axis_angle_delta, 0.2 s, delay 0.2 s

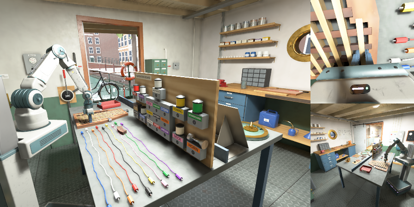R 438 -132 882, -1 1 -100, -80 -60 0, 15. Base. Camera -723 -799 1348, 96 11 -25, 11 -99 -2

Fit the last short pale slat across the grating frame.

position: 0.0 0.0 0.0; gripper: 2.5
base: 0.0 0.0 0.0
